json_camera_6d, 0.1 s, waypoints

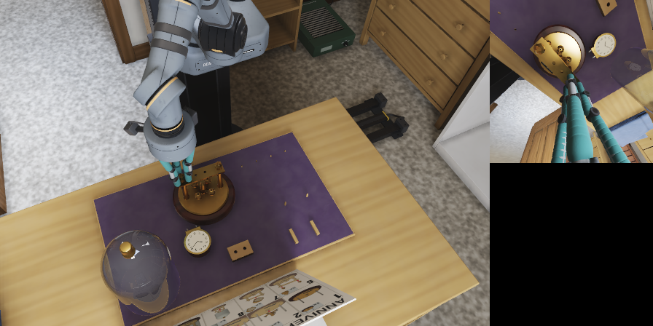R -152 33 967, 0 54 84, 45 75 -48, 17. Base. Camera 975, 0 -54 -84
{"arm": {"position": [-0.152, 0.033, 0.967], "rotation": [0.891, -0.381, 0.247, 0.454, 0.752, -0.478], "gripper": 0.017}, "base": [0.000, 0.000, 0.000]}

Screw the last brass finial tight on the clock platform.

{"arm": {"position": [-0.151, 0.032, 0.968], "rotation": [0.891, -0.381, 0.246, 0.453, 0.752, -0.478], "gripper": 0.000}, "base": [0.000, 0.000, 0.000]}
